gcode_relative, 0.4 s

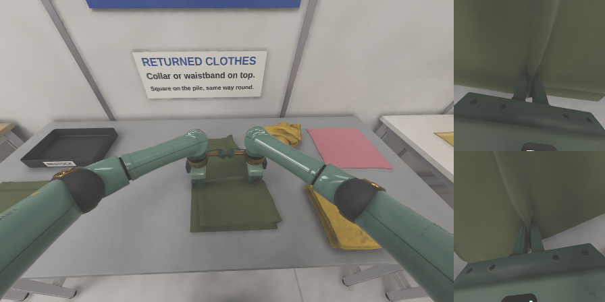R 547 -95 17, 0 -1 -100, 100 5 0, 8. L 533 95 19, 0 -1 -100, -100 -4 0, 12. Base. Head 0 45. Camera 147 0 573, 71 0 -71, 0 -100 0

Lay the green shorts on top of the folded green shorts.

T1 G91 G1 X0.6 Y0.2 Z23.5 A0.0 B0.0 C0.0 S3.6
T2 G91 G1 X0.4 Y0.1 Z19.7 A0.4 B0.3 C0.0 S6.8
